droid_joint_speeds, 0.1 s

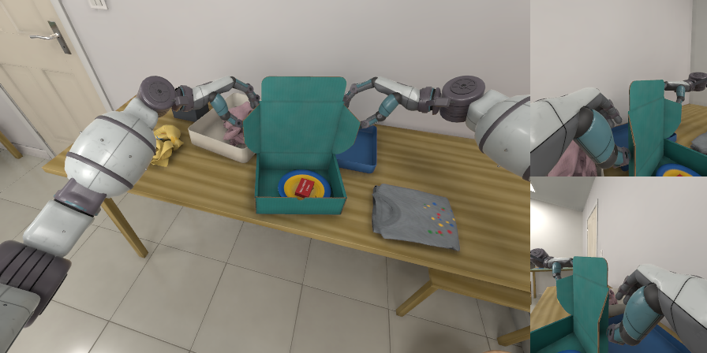R joints 78 61 -56 82 136 -39 -35, 828 -314 1029, 11 69 -72, 82 35 46, 55, tips 21 20 154, 30 96 155, 6 96 154. L joints 71 25 -36 82 89 -50 -10, 857 -12 1028, -2 -70 -72, -74 49 -46, 54, tips 21 -21 153, 30 -95 155, 6 -96 155. Torso joints 472. Base. Head -5 46. Camera 203 -7 1434, 69 -6 -72, -8 -100 0

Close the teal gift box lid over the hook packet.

[-0.04, 0.03, -0.11, 0.15, 0.09, 0.19, -0.10, 0.56, 0.000, 0.000, 0.000, 0.000, 0.000, 0.000, 0.000, 0.000, 0.000, -0.09, -0.02, -0.05, 0.12, -0.11, 0.10, 0.06, 0.55, 0.000, 0.034, 0.004, 0.000, 0.000, 0.000, 0.000, 0.000, 0.000, 0.009, 0.000, 0.000, 0.00, 0.00, 0.00]
